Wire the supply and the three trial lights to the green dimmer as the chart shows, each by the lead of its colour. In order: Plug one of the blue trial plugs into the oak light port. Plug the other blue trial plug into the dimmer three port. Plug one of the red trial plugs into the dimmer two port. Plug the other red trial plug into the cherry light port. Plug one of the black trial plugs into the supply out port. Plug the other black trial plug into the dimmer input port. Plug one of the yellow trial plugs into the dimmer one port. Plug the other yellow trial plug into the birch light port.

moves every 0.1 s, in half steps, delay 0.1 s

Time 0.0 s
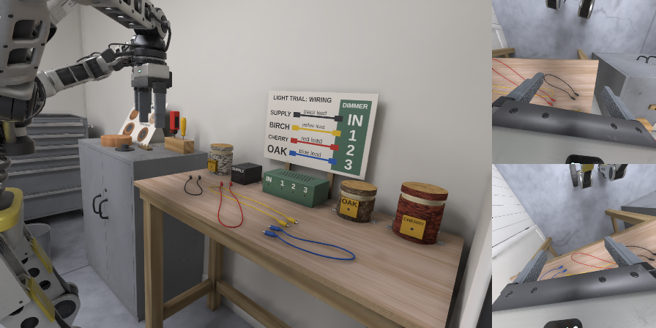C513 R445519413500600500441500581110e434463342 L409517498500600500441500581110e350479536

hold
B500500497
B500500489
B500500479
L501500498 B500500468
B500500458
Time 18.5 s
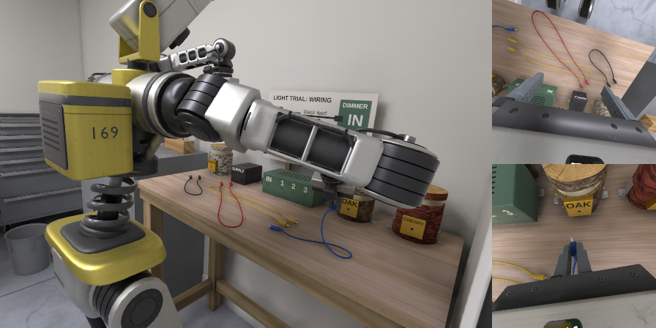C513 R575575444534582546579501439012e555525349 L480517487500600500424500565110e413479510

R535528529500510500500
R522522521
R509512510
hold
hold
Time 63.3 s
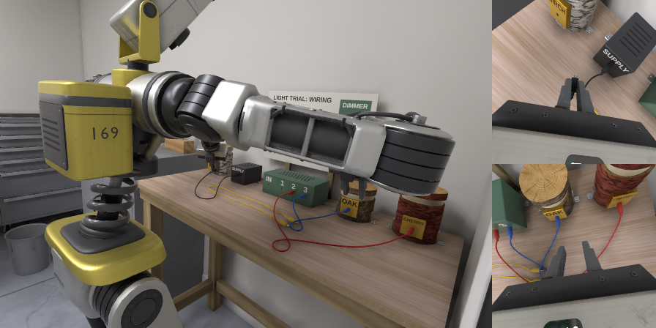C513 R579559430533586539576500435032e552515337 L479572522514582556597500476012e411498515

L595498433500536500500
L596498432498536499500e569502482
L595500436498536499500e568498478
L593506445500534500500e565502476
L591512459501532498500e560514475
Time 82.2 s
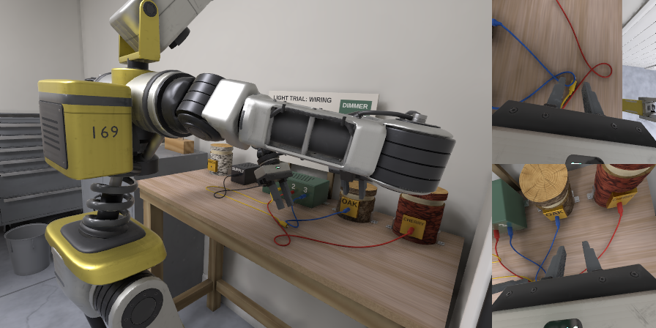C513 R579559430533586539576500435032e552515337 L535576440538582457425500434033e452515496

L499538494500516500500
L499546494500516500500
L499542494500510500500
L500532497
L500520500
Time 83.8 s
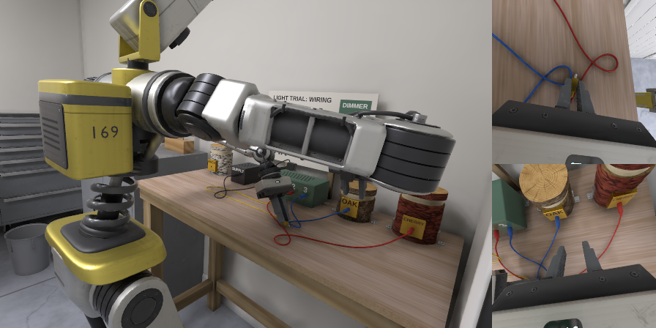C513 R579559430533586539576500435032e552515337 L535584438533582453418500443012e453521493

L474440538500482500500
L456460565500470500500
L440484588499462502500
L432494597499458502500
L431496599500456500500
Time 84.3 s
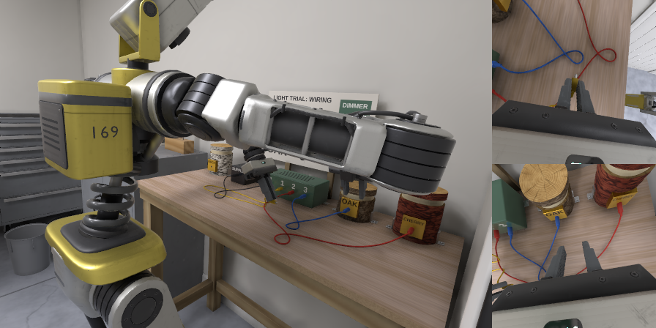C513 R579559430532586539576500435032e552515337 L522575457545582464438500422012e435510508

L431498599502454501500e406466541
L430498600500454503500e406474531
L430496600499456502500e406482523
L430498600500456500500
L428498599502454501500
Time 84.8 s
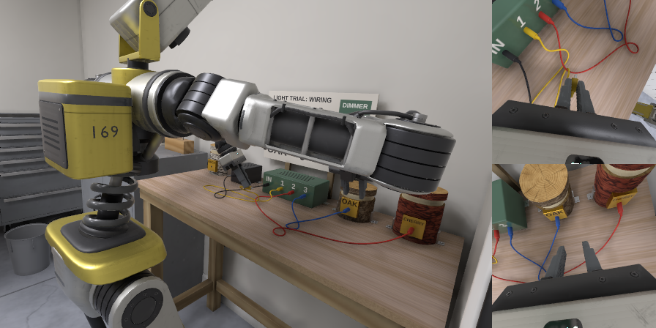C513 R579559430532586539576500435032e552515337 L503574484556582486475500403012e409504516

L427498600502454501500
L428496602500456500500e407498496
L428496602500456500500e417494491
L427496600500454500500
L425498599500454503500
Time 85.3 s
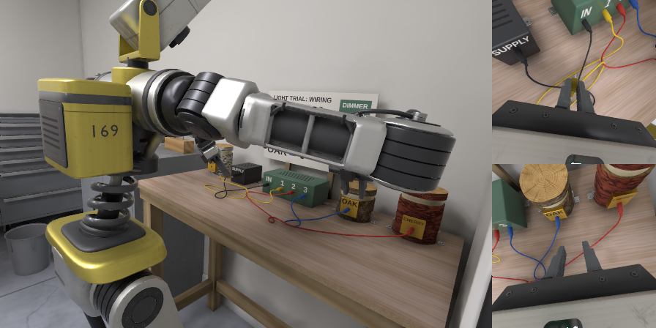C513 R579559430533586539576500435032e552514337 L483572512557582510518500402012e384504514

L424498601500456503500
L426496602500456500500
L424496601500454500500
L425498599502456501500
Re502500501 L431502599502458501500e475496487
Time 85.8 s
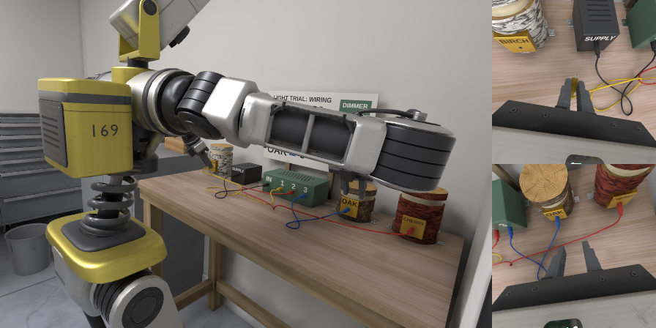C513 R579559430532586539576500435032e552514337 L463572539547582532557500418012e369506509

L442508598500460500500
L471520588500470500500
L500534572502482501500
L516532550502492501500
L517522530
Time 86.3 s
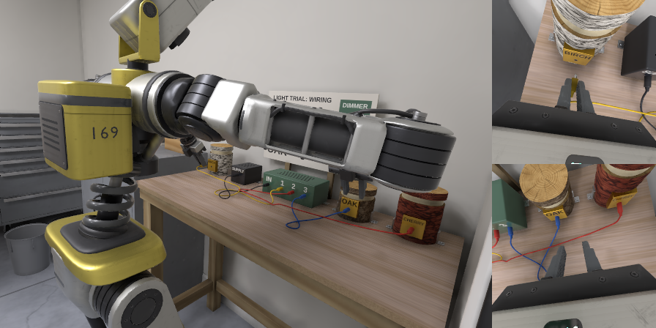C513 R579559430533586539576500435032e552514337 L457578560538582542574500433012e373507511

L510510513
hold
L501500498
hold
hold
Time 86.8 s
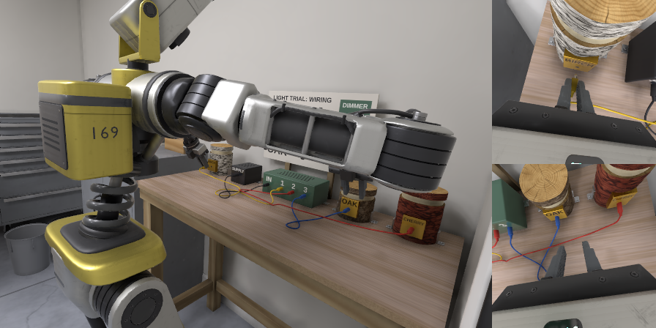C513 R579559430533586539576500435032e552514337 L458579562538582542574500433012e375507512

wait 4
L505500507499500502500
L510498513
L511498515499500502500
L510498513
L509500510
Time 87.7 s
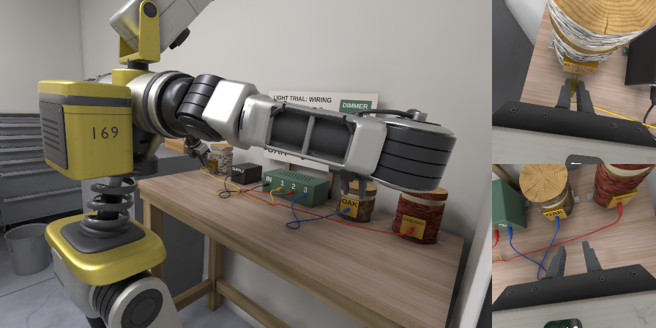C513 R579559430533586539576500435032e552514337 L460579564537583542574500433012e379507513

L508500509
L509500510
L509500510
L508500509
hold
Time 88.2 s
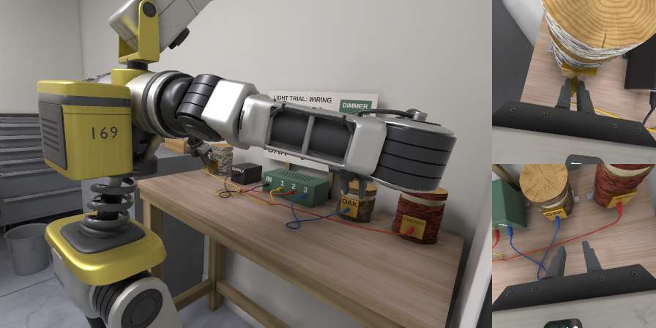C513 R579559430533586539576500435032e552514337 L461579565537584541575500433012e380507513

hold
L513500513
L516500518
L517500520
L516500518
hold
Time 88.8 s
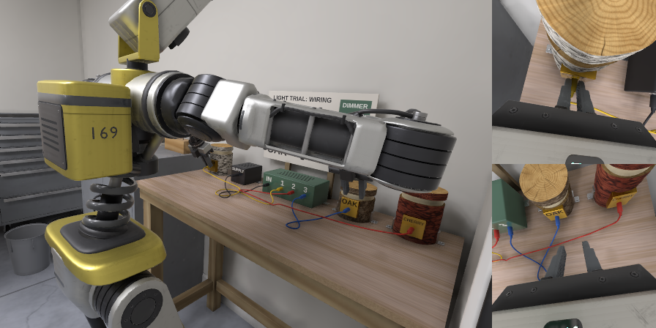C513 R579559429533586539576500435032e552514337 L462579566536584540575500433012e383507514

hold
L507498511
L500498503e487494497
L499498502e490494497
hold
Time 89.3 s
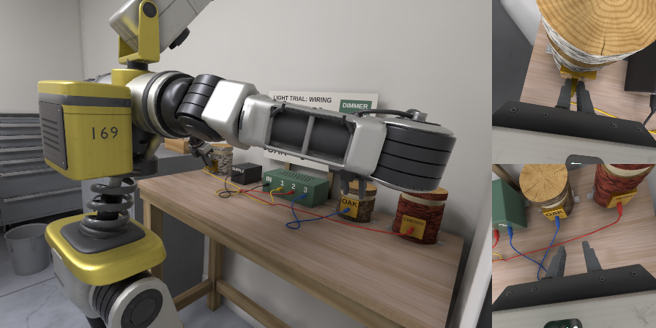C513 R579559430533586539576500435032e552514337 L462579566537583541574500433012e381507514

hold
L499496502
hold
L499498502501500498520
hold
L500498500
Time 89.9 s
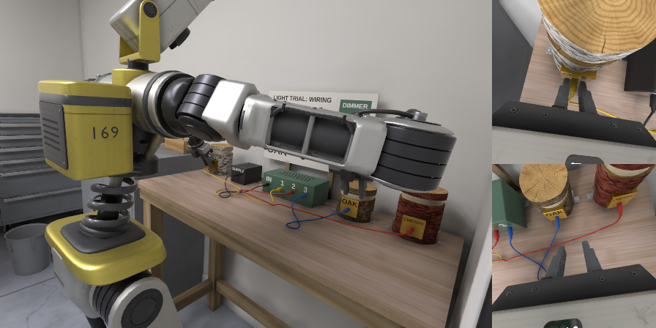C513 R579559430533586539576500435032e552514337 L462579567538583541574500433032e381507513

L501500498
L501498498
L497484495
L491466490
L483446483
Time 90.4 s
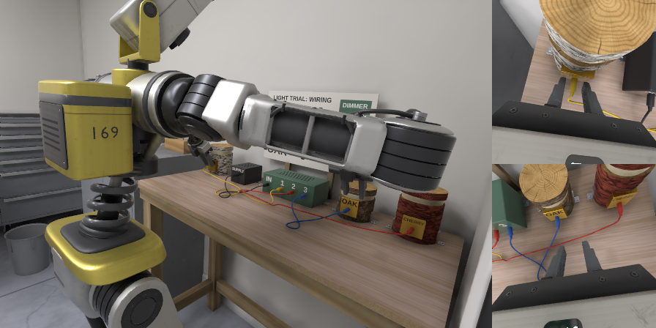C513 R579559430533586539576500435032e552514337 L461575565538583542574500433032e379506513

L476432475
L467428462
L460430454
L459436455499500502500
L464444459
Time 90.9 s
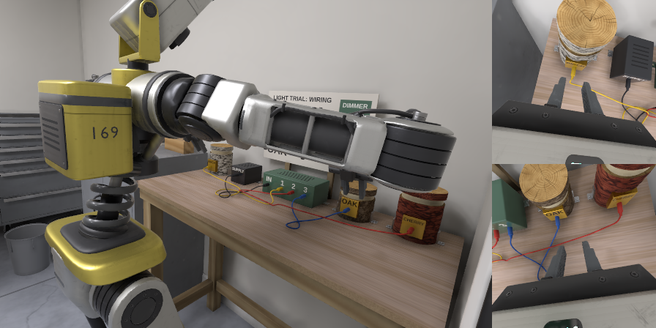C513 R579559430533586539576500435032e552514337 L452556555538583542574500433032e364502506

L473460467
L481474479
L491486490
hold
hold
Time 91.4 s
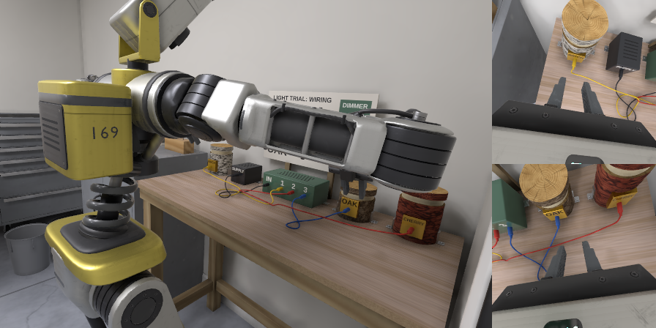C513 R579559430533586539576500435032e552514337 L447550550537583541574500433032e359502503

hold
hold
hold
hold
hold
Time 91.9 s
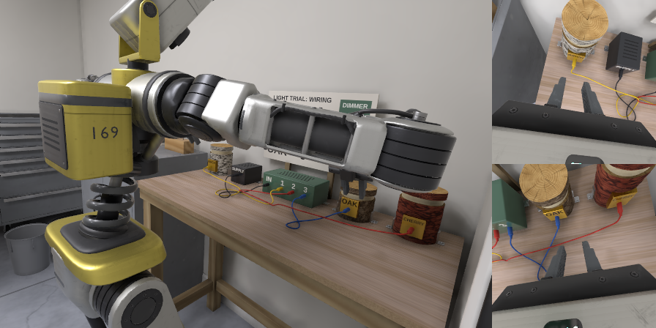C513 R579559430533586539576500435032e552514337 L447550550537583541574500433032e359502503

hold
hold
hold
hold
hold
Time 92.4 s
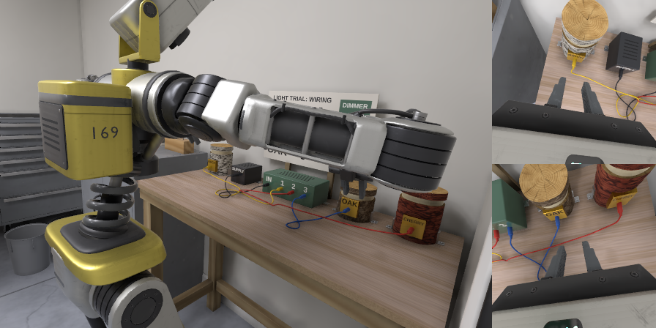C513 R579559430533586539576500435032e552514337 L447550550537583541574500433032e359502503

done
